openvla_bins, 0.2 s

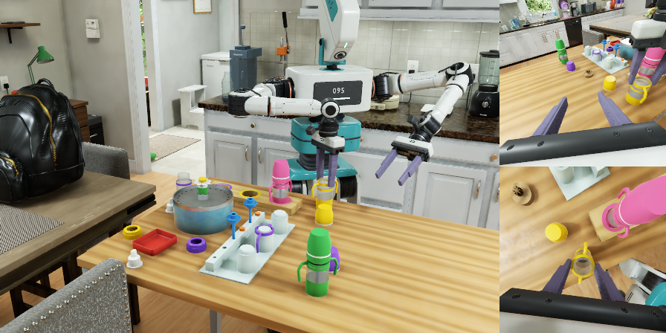R 267 48 1677, 0 94 34, -46 -30 84, 57. L 464 36 1570, -64 69 -35, -66 -25 71, 75. Base. Camera 715, 0 -94 -33

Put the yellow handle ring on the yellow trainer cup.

128 135 131 128 128 128 96 128 128 128 128 128 128 149 128 128 128
